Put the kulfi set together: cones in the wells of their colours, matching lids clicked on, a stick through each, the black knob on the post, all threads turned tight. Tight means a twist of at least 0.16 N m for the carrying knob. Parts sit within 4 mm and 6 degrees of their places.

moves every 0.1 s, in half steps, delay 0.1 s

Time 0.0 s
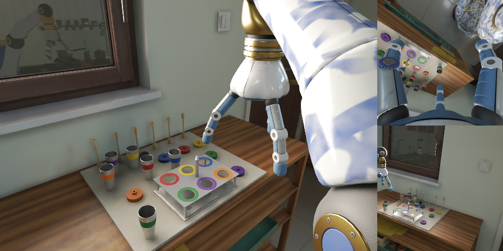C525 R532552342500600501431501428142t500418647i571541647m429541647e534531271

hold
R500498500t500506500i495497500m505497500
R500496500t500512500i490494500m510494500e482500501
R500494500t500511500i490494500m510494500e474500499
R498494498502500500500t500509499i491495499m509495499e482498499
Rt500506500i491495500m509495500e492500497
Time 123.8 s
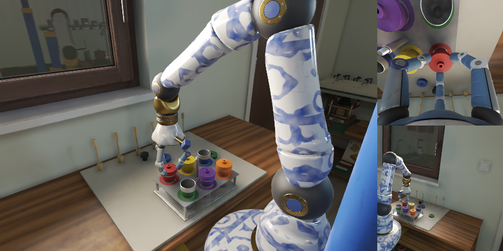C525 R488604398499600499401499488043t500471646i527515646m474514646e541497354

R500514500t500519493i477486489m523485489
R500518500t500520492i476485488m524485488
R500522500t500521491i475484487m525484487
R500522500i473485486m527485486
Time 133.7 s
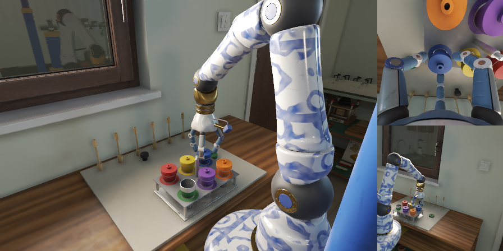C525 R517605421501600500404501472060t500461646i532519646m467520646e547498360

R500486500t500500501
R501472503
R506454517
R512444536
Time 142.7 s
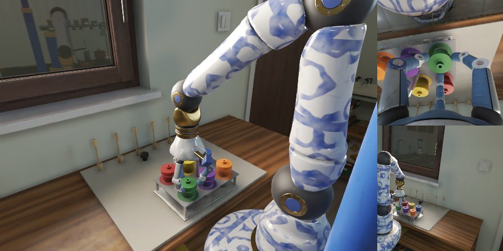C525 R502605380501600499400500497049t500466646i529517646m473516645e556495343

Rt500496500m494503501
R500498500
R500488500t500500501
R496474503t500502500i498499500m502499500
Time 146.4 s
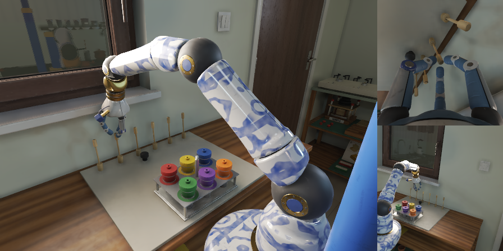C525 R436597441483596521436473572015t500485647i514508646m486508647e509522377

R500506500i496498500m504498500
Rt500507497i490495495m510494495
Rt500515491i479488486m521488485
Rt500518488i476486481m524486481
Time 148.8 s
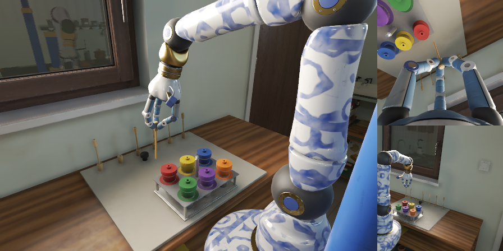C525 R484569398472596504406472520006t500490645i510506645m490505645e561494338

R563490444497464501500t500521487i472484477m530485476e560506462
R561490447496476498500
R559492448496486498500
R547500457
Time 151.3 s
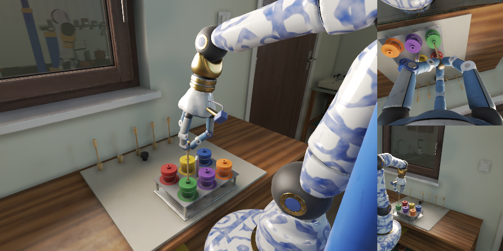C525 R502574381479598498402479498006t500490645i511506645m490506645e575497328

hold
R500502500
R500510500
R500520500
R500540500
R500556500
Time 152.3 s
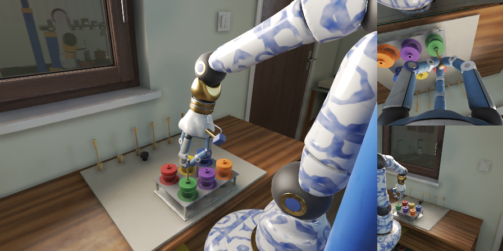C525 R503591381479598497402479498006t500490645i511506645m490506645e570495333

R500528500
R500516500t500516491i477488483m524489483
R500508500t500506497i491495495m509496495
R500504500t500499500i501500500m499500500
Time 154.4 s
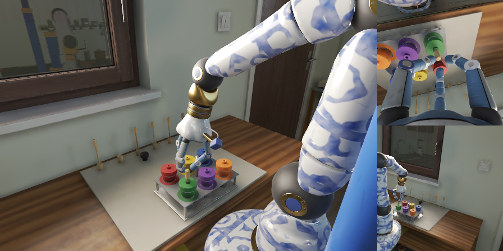C525 R498588383479598498402479499023t500480646i517510647m483510647e568495334

R433478538501516503500
R429490541503526504500
R428494543503534504500
R419496547503534504500
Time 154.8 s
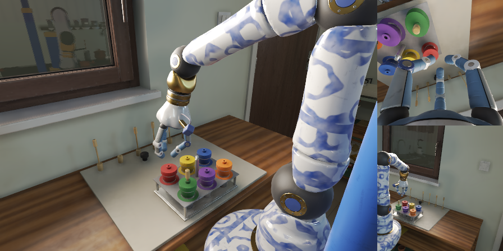C525 R483585392478597502404478516023t500480646i517510647m483510647e557494342

R409498553504532505500
R405500555504532505500
R405500555504530505500
R403500556504530505500
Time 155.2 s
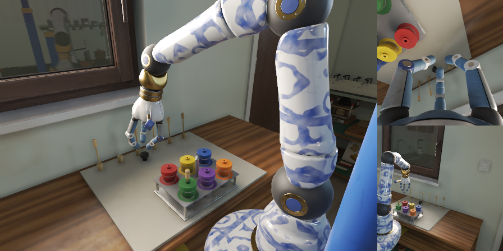C525 R464585404477597510410475537023t500480646i517510647m483510647e541497353

R403500556504530505500
R405500555504530505500
R405500555504532505500
R409500553504534505500
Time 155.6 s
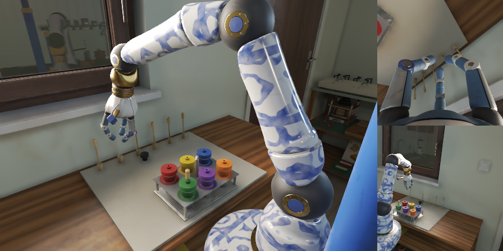C525 R443585416479596517422473556023t500480646i517510647m483510647e524505363

R413502550504534505500
R422502546504528505500
R431506542504522505500
R446516532
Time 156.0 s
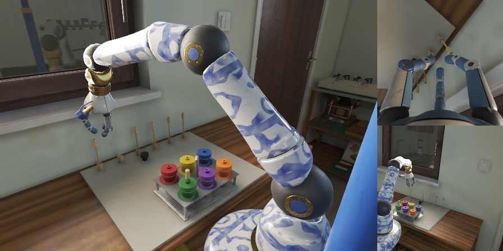C525 R426585426481595523436470571023t500480646i517510647m483510647e508518369

R463524521
R482524513
R495518504
R500510500
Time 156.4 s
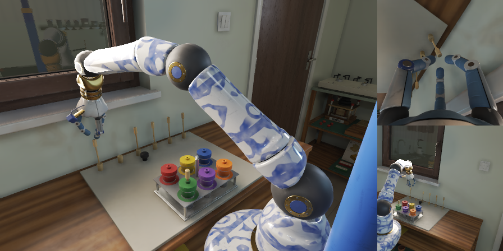C525 R421590429480595524437469571023t500480646i517510647m483510647e503524371

hold
hold
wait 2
R497508501
R497518501t500502501i497498500m503498500
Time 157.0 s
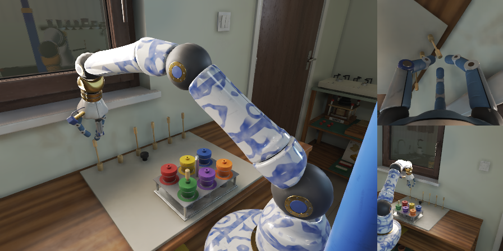C525 R421591429480595524437469571023t500480646i517510647m483510647e503524371

R496528500t500504501i495497500m505497500
R497532501t500505500
R498528499t500506500i495497500m505497500
R500518500t500504498i495497497m505497497
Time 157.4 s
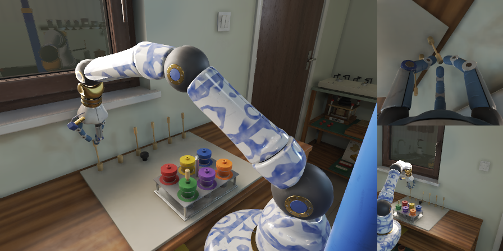C525 R420597429480595524437469571014t500485647i513507647m487508647e502525372

R500508500t500513494i484491491m516491491
Rt500518489i477487483m523486483
Rt500520488i475486481m525485481
Rt500520487i474485479m526485479
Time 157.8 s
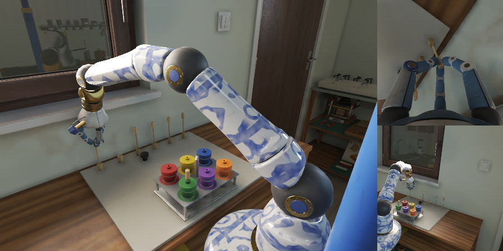C525 R420599429480595524437469571007t500489645i510506646m490506646e501525372

R500498500t500521487i473484478m528484478
R500486500t500522487i472483477m529483477
R502470501t500523485i470483475m530482475
R505444498
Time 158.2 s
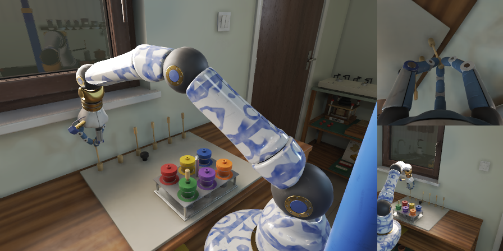C525 R420597429480595524437469571006t500489645i510506645m490506645e502525372

R514424496
R538420485
R566428475
R585440467500496500500
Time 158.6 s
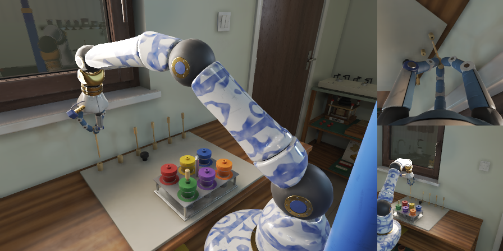C525 R426582427480595524437469571006t500489645i510506645m490506645e510515368

R593454464498490499500
R598466463497480496500
R601470462496472495500
R601474462497470496500
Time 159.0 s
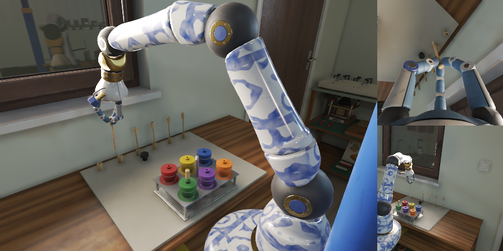C525 R446572419478595521430469564006t500489645i510506645m490506645e530502359

R601478462496474498500
R602482460497478496500
R604484461497478496500
R604484461496478495500
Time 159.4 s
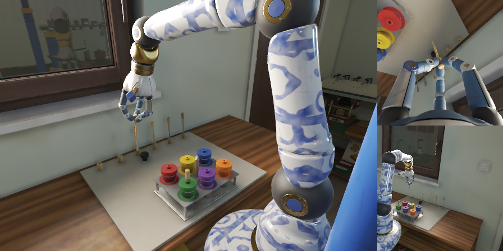C525 R468568411475596516419471550006t500489645i510506645m490506645e549495349

R603486463496480495500
R601486462497478496500
R602486460496476498500
R604488461495472497500
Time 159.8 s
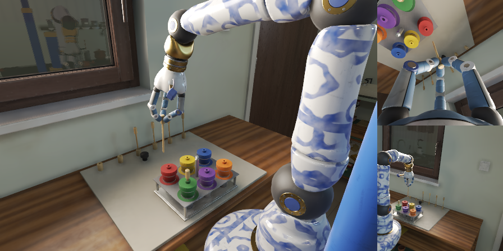C525 R489564402474596511411472537006t500489645i510506645m490506645e565495337

R603490463496472495500
R598492463497482496500e567518453
R590500465
R561518477
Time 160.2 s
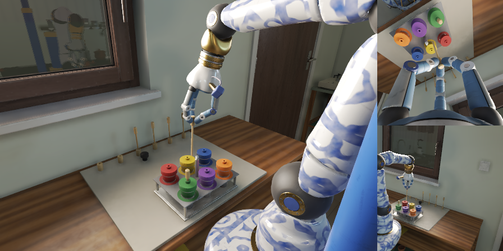C525 R511562394474596505407473523006t500489645i510506645m490506645e580498325

R531534490
R510534499t500522486i471483476m529483476
R503522499
R500512500
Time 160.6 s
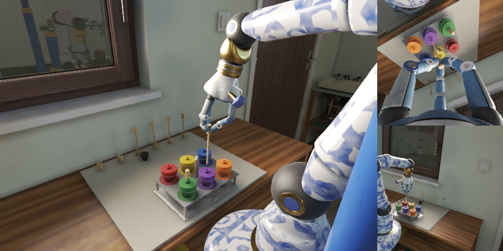C525 R517568392475597504406474523006t500489645i510506645m490506645e582499324

hold
hold
R500500500
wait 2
R499502502501500498500
R495506504
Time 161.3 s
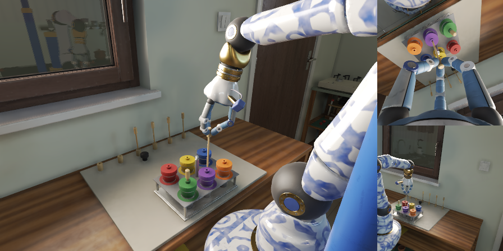C525 R517570392475597504406475523006t500489645i510506645m490506645e581499324

R496510503
R499514502
R500518500
R500518500
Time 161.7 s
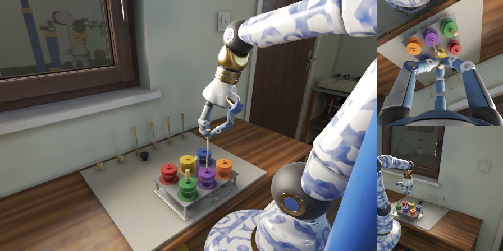C525 R517572392476597505406475523006t500489645i510506645m490506645e580499325

R500510500
hold
hold
R500508500
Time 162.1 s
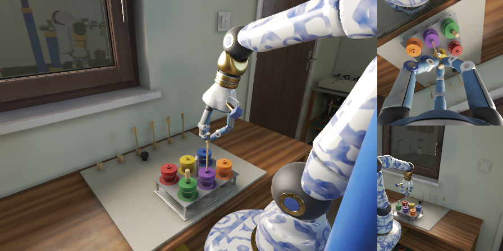C525 R517574392476597505406475523006t500489645i510506645m490506645e580499325

R500522500
R500540500
R500556500
R500562500
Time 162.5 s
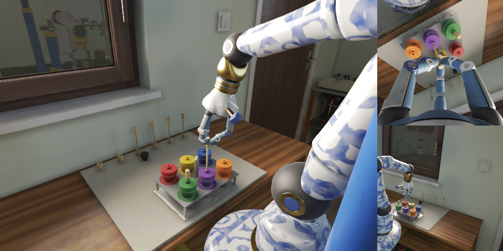C525 R517580392476597505406475523006t500489645i510506645m490506645e579498327

R500560500
R502550501
R502540501
R500526500
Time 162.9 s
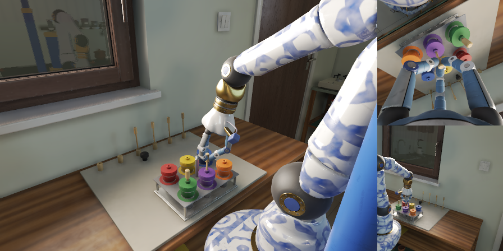C525 R517593392476597505406475523006t500489645i510506645m490506645e575497330

R500518500t500517490i477487483m523487483
Rt500506497i491495495m509495495
R500504500t500499500i501500500m499500500
Rt500499500i501501500
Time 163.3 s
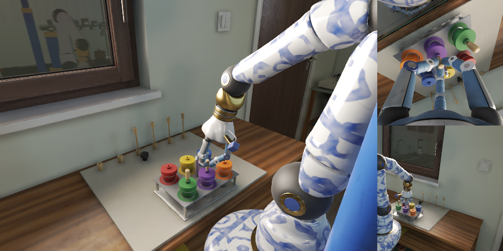C525 R517596392476597505406475523008t500488645i510506646m490506646e574496331

Rt500498500i501501500m499501500
Rt500498500i501501500m499501500
Rt500496500i503501500m497502500
Ri503501499
Ri503502500m497501500
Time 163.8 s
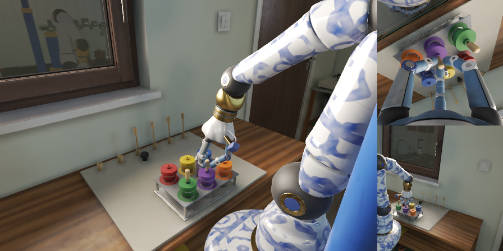C525 R517596392476597505406475523015t500484645i513508646m487508646e574496331

Rt500498500i503502500m497501500
R499496502t500498501
R500486500t500498501i502501501
R498474504
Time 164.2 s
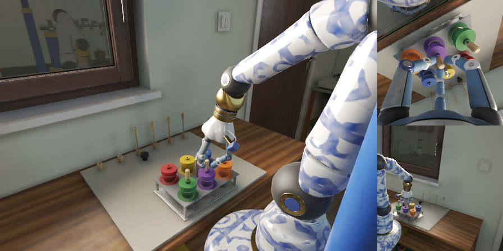C525 R517596392476597505406475523021t500482646i516510646m484509646e575496331

R491460525
R482456549500504500500t500499500
R472472571500514500500
R463488587502522501500
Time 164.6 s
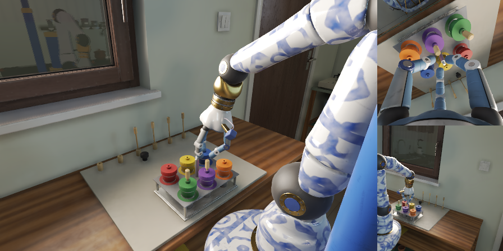C525 R514588399476597505407475525023t500480646i517510647m483510646e570495335

R459498599503524504500
R459500603504524505500
R459500603505522503500
R458500605504520502500
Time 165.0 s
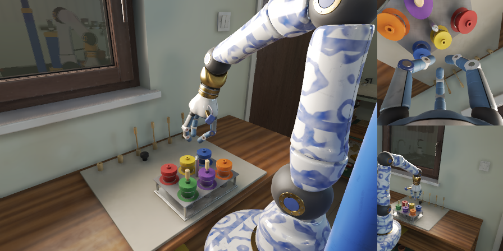C525 R506587421476596511413474541023t500480646i517510647m483510646e554495349

R460500606503522504500
R460500606504522505500
R458500605505522503500
R458500605505522503500
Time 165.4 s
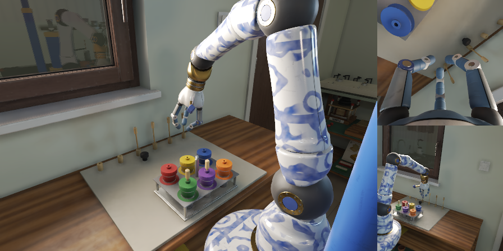C525 R497587443477596516420472554023t500480646i517510647m483510646e540500365

R458500605505522503500
R460500606505522503500
R461500600504522505500
R464502590504522505500
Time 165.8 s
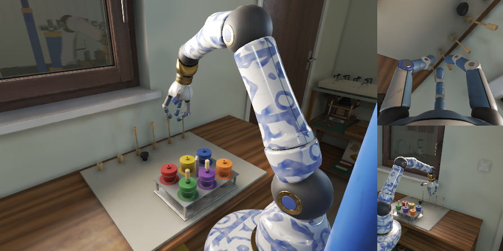C525 R488587466478595521430470565023t500480646i517510647m483510646e528511380

R471506573504516502500
R477512554504508502500
R489514528
R497514510
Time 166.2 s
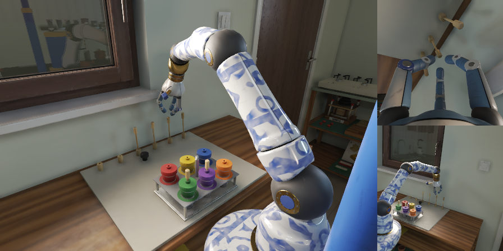C525 R482589480479595524437468571023t500480646i517510647m483510646e524519389

R499510502
hold
hold
hold
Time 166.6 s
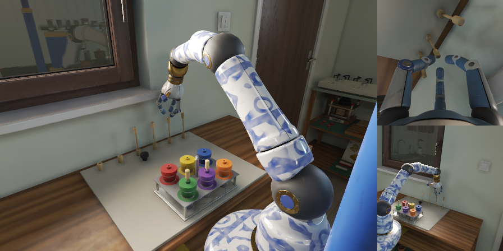C525 R482591480479595525437467571023t500480646i517510647m483510646e523519389

hold
R501508498
R501518498t500502500i497499500m501499500
R499528497t500504500i496497500m503498500
R499534497t500504500i496497500
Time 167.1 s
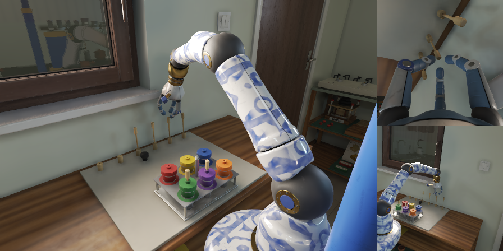C525 R482593480479594525437467571022t500481646i516510647m484509646e523520389

R498528499t500504501i495497500m503498501
R500516500t500504501i495497500m504498501
R500508500t500505500i496498500m504498500
Rt500504498i495497498m505498498
